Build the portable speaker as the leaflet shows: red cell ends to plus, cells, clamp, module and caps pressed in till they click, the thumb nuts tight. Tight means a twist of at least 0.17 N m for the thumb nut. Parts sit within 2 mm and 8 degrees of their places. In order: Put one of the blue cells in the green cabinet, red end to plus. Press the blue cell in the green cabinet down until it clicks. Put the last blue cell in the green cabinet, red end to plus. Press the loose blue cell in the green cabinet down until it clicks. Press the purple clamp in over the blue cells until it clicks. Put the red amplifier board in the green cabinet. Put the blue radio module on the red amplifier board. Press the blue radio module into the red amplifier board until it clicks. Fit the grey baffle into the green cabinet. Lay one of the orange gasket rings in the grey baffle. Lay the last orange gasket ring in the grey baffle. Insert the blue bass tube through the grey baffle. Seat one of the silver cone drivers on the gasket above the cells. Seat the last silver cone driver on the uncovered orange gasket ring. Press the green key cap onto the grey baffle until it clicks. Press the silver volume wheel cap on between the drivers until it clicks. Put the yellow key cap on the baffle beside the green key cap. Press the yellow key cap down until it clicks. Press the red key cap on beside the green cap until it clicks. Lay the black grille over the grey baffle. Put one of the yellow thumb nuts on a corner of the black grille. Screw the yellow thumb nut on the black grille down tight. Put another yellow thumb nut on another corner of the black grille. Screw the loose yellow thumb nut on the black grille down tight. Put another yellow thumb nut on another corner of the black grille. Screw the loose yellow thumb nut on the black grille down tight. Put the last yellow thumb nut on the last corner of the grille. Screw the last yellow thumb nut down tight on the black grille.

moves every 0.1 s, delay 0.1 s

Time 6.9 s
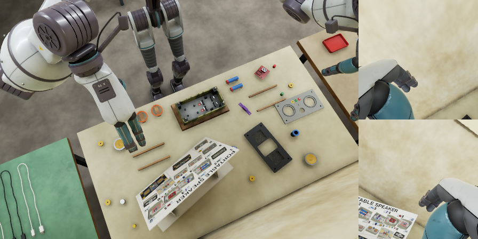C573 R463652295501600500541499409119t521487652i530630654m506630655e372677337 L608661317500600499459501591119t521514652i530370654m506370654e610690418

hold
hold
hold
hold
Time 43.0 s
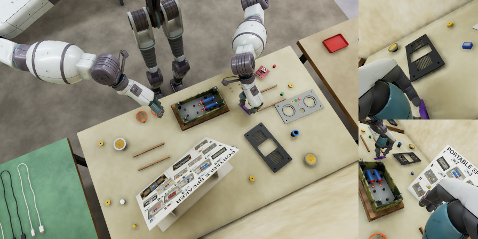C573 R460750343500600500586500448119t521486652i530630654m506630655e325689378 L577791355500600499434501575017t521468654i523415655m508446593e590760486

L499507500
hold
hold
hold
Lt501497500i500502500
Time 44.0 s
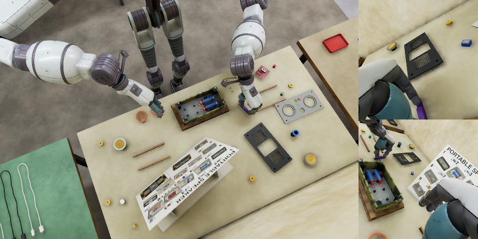C573 R460750343500600500586500448119t521486652i530630654m506630655e325689378 L577792355500600499434501575016t521467654i523416656m508446593e589760486

Lt501494499i501508498m500500496
hold
R500500500 Lt501493499i501506499m500500496
Lm500500496
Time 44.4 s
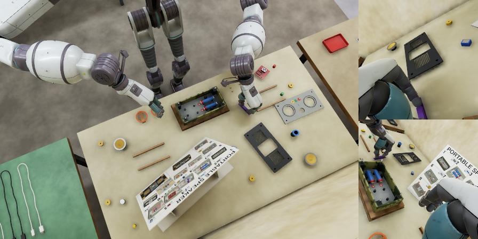C573 R460750343500600500586500449119t521486652i530630654m506630655e325689378 L577792355500600499434501575012t521465653i523421655m508446589e589760486

Lt500494499i501505499m500500496
Lm500500496
Lm500500496
hold
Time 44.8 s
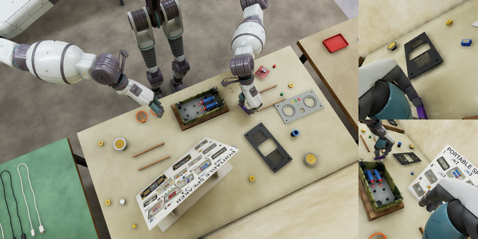C573 R460750343500600500586500449119t521486652i530630654m506630655e325689378 L577792355500600499434501575011t521465653i524421655m509445584e589760486

L500500499m500499497
L500495499
L500486500e506495496
L500473500
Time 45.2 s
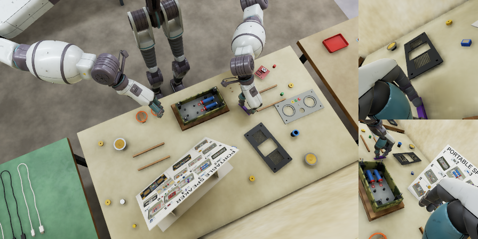C573 R460750343500600500586500448119t521486652i530630654m506630655e325689378 L577791355500600499434501575012t521465653i524421655m509445581e590759485

L497464501
L485461502501501500500
L470464504501502500500
L457473506500505500500
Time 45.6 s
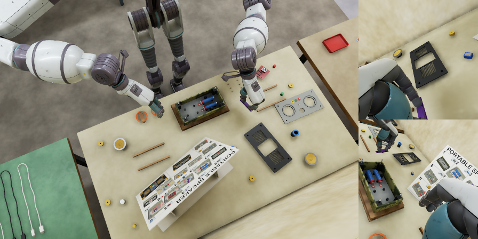C573 R460750343500600500586500448119t521486652i530630654m506630655e325689378 L572776356500600499435501576012t521465653i524421655m509444580e591758480

L449483507500508500500e491505485
L447490508501510500500
L447492508501510500500
L447495508501510500500
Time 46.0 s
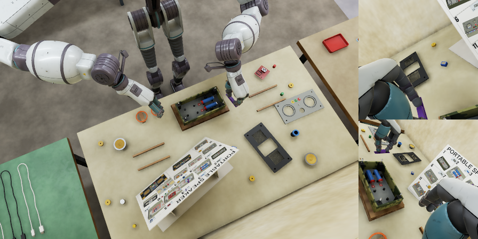C573 R460750343500600500586500448119t521486652i530630654m506630655e325689378 L554769358501600499443502582012t521465653i524421655m509444580e588760475

L450501507501510501500
L464512505500508501500
L480521503500506501500e497504508
L493522501500504501500
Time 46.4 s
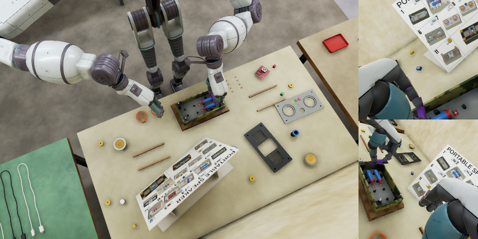C573 R460750343500600500586500449119t521486652i530630654m506630655e325689378 L533771361501600499456501590012t521465653i524421655m509444580e581764472

L500516500500503500500t501494499
L501509500
hold
L499500500500500501500
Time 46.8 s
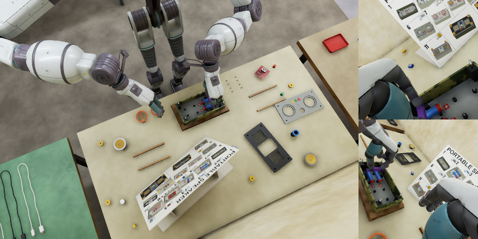C573 R460750343500600500586500449119t521486652i530630654m506630655e325689378 L532777361501600499459501591011t521465653i524421655m509444580e582764475

hold
hold
L500508500500498500500
L500516500500496499500
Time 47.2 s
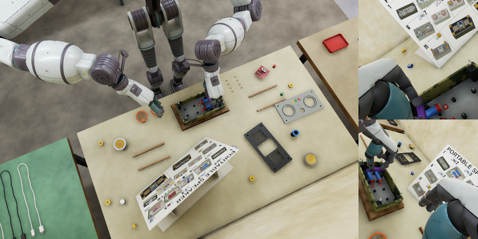C573 R460750343500600500586500448119t521486652i530630654m506630655e325689378 L532777361500600499459501591011t521465653i524421655m509444580e581765475

L500514501
L500507500500499500500
hold
hold
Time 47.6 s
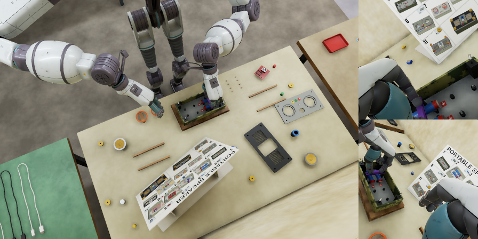C573 R460750343500600500586500448119t521486652i530630654m506630655e325689378 L532782361500600499456501590011t521464653i524421655m509444580e580766477

hold
hold
L500501500t502494499
L500503500500501499500
L500504501
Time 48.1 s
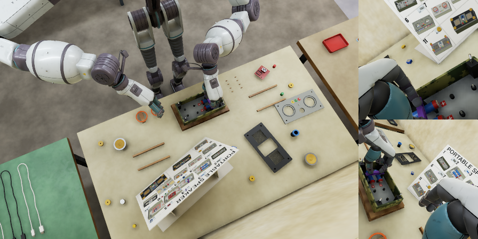C573 R460750343500600500586500448119t521486652i530630654m506630655e325689378 L532782361501600499456501590011t522464654i524421655m509444580e580766477

L500503500500500500500
L500503500
L500504500
hold
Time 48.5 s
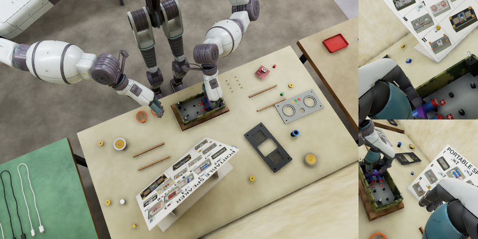C573 R460750343500600500586500449119t521486652i530630654m506630655e325689378 L532784361501600500456501590011t522465654i524421655m509444580e580766477

L500503500
hold
L500504500
hold
L500500500
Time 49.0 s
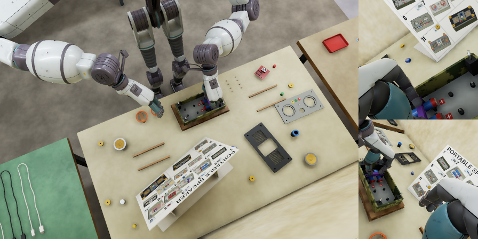C573 R460750343500600500586500448119t521486652i530630654m506630655e325689378 L532784361501600499456501590011t522464654i524421655m509444580e579766478

hold
hold
hold
hold
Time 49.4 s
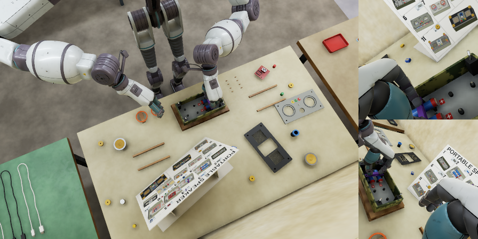C573 R460750343500600500586500449119t521486652i530630654m506630655e325689378 L532784361501600500456501590011t522464654i524421655m509444580e579766478

hold
Lt501495499
Lt500498500i500502500
Lt500501500i500499500
L500500499
Lt500501500i500499500
Li500499500
Lt501502500i500497500
Lt501503500
Lt501503500
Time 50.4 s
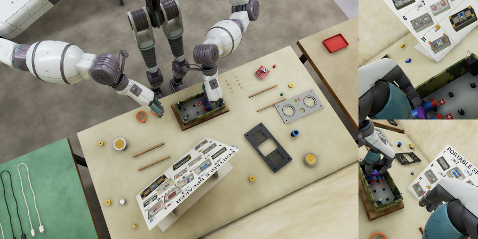C573 R460750343500600500586500448119t521486652i530630654m506630655e325689378 L532784361501600500456501590016t522467654i524418655m509444580e579766477

Lt500502500m500501503
Lt499500500i499499500m500501507
Lm500500507
Lm500500504
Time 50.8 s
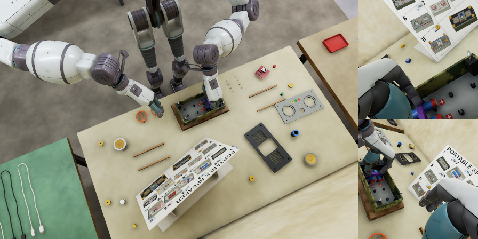C573 R460750343500600500586500449119t521486652i530630654m506630655e325689378 L532784361501600499456501590018t522469654i523416655m509446585e579766477

L500499500t500499499m500500503
Lm500500503
hold
Lm500500503
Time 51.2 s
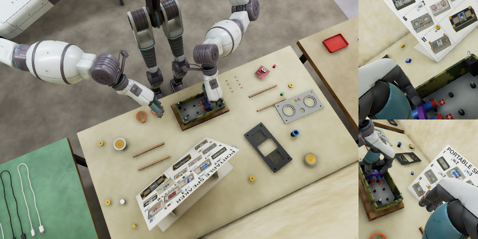C573 R460750343500600500586500448119t521486652i530630654m506630655e325689378 L532784361501600499456501590017t522468653i523416655m509445590e579766477

hold
L500495501m500500502
L500488501
L501477500
L502469500
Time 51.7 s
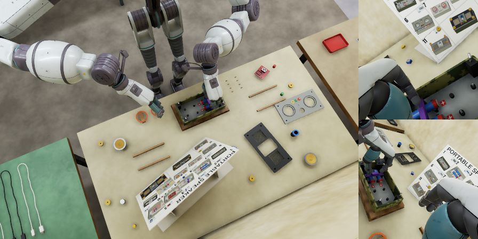C573 R460750343500600500586500449119t521486652i530630654m506630655e325689378 L532781361501600499456501590017t522468653i523416655m509446592e580766477

L511466506
L523470514501499500500e520488504
L535483521500497500500e525486521
L542497525500495500500e525487535
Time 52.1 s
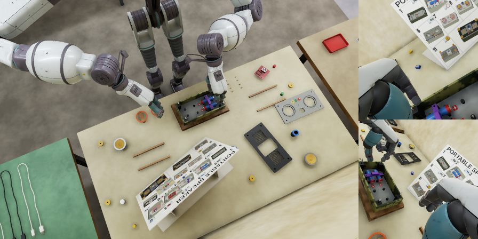C573 R460750343500600500586500449119t521486652i530630654m506630655e325689378 L537768364501600499456501590017t522468653i523416655m509446592e584763475

L544507527501493501500e523487543
L544508525500492500500
L543509525500492500500
L542511526501492500500
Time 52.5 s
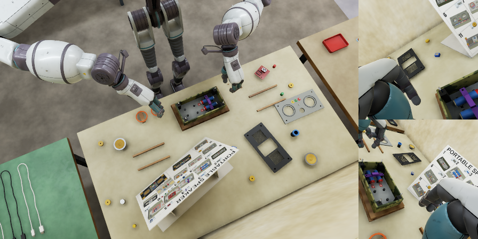C573 R460750343500600500586500449119t521486652i530630654m506630655e325689378 L555768375500600499447501585017t522468653i523416655m509446592e594757492

L543510525500492500500
L544509525500492499500e517476542
L544509526500492499500e517474540
L543509526500492500500e515473539
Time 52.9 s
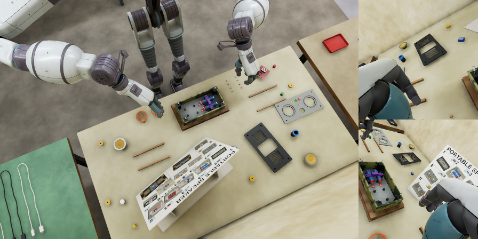C573 R460750343500600500586500449119t521486652i530630654m506630655e325689378 L576773388500600499437501577017t522468653i523416655m509446592e602745516

L542511526500492500500e512473538
L543508524500492499500e511471536
L539508523500493500500
L534507520500495500500
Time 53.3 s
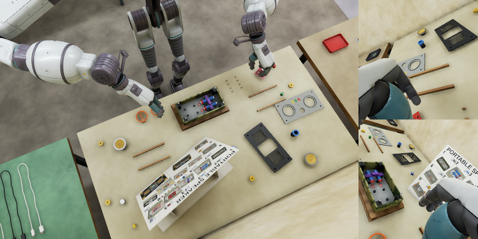C573 R460750343500600500586500449119t521486652i530630654m506630655e325688378 L594777399500600499428501570017t522468653i523416655m509446592e606733532

L526507516501497499500
L518504511500498499500
L510502506500498500500
hold
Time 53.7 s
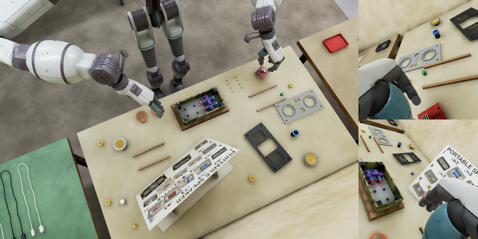C573 R460750343500600500586500449119t521486652i530630654m506630655e325689378 L604779406500600499425500566017t522468653i523416655m509446592e608727538

hold
hold
L500510500500500499500
L499519500500501499500
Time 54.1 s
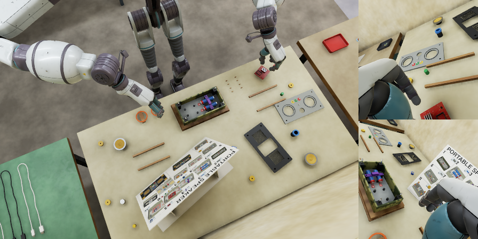C573 R460750343500600500586500448119t521486652i530630654m506630655e325689378 L604779406500600500425500566017t522468653i523416655m509446592e608727538

L499524500
L500522499
L500516500
L500508500
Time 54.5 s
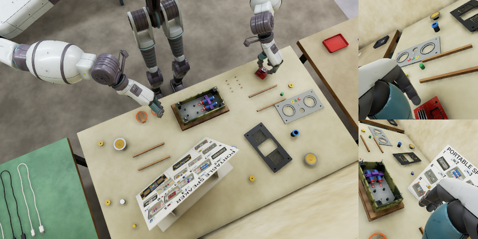C573 R460750343500600500586500449119t521486652i530630654m506630655e325689378 L604788406501600500425501566017t522468653i523416655m509446592e604731538

L500503500
hold
hold
L500500500i500502500
Lt499496500i500505500
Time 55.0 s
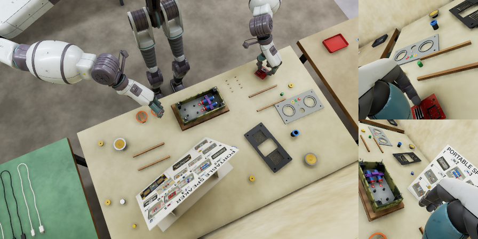C573 R460750343500600500586500448119t521486652i530630654m506630655e325689378 L604790406501600500425501566017t522468653i523416655m509446592e603732539

hold
Lt500501500i500501500
Lt501496499i501506498m500500499
Lm500500497
Lm500500496
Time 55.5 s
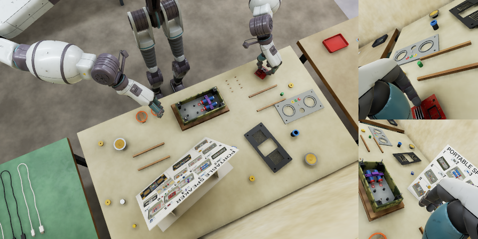C573 R460750343500600500586500448119t521486652i530630654m506630655e325689378 L604790406501600499425501566015t521467653i523419655m509446592e604732539

Lt500496499i500504499m500500496
Lt500496499i500503499m500500496
Lt500495499i500504499m500500497
Li501505499m500500497
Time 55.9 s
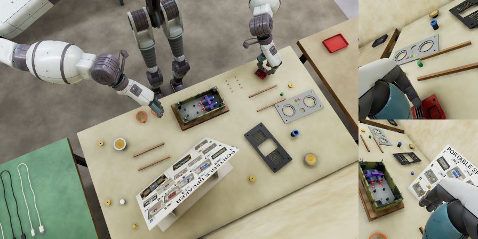C573 R460750343500600500586500449119t521486652i530630654m506630655e325689378 L604790406501600500425501566010t522464652i524423654m509445587e604732539

Lt501494499i501506499m500500497
Lt500493499i501507499m500500497
Lt500491498i501508498m500500497
Lt501490498i502510498
